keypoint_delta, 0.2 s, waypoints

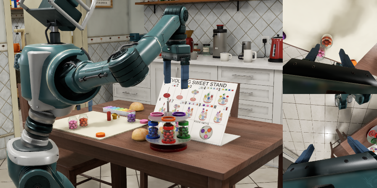R 104 204 1289, -1 100 0, -37 0 93, 110. L -310 464 2114, 1 100 0, 88 -1 -48, 64. Base. Camera 575, 0 18 98, 100 2 0

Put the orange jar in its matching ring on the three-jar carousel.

R499500500502499500502500500 L490501509500500501500500501 B500500500
